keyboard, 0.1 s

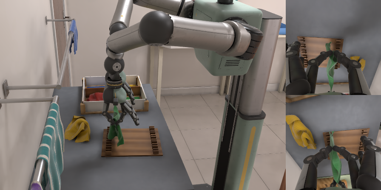R -106 631 1232, 0 100 -1, 100 0 5, 0, tips 0 -12 145, 23 77 145, 0 5 146, -23 78 145. L -95 634 1048, 1 99 -11, -100 0 -5, 1, tips 0 10 146, 23 -88 140, 0 -9 148, -23 -88 140. Base. Camera 800, 1 44 90, 100 -3 0

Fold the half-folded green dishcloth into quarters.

R> a2 L> a2 x1
